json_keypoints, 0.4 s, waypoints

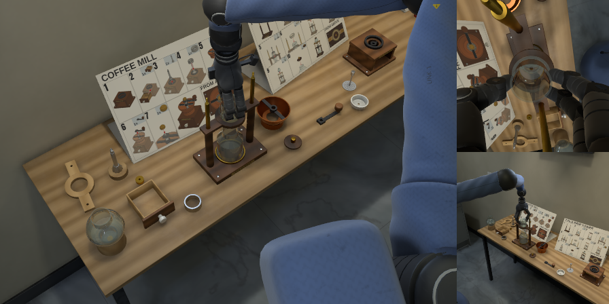R 783 -419 1027, -1 -2 -100, -95 32 1, 47, tips 0 -40 176, 15 32 178, -15 28 178. Base. Camera 51 143 2059, 47 -36 -81, -61 -79 0
{"arm": {"points": [784.6, -416.4, 1146.6, 814.7, -430.2, 1026.5, 750.9, -408.4, 1026.9], "thumb": [0.0, -39.8, 176.0], "index": [15.2, 32.5, 177.8], "middle": [-15.2, 27.8, 177.6]}, "base": [0.0, 0.0, 0.000]}

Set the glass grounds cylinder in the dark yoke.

{"arm": {"points": [784.6, -416.4, 1136.6, 807.9, -427.9, 1016.5, 757.7, -410.7, 1016.9], "thumb": [0.0, -25.7, 172.9], "index": [15.2, 21.0, 175.3], "middle": [-15.2, 16.7, 174.7]}, "base": [-0.1, 0.5, 0.000]}
